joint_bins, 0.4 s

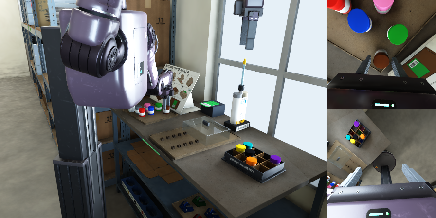R joints 164 -4 -137 89 -30 74 -166, 443 28 541, 0 0 -100, 0 -100 0, 110. L joints 3 33 84 57 12 -89 72, 101 766 61, 0 0 -100, 20 98 0, 56. Torso joints 814. Base. Camera 325 -746 608, -15 93 -35, 99 16 1

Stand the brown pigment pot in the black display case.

128 128 128 128 128 128 128 255 128 130 128 124 128 129 128 76 128 128 128 128
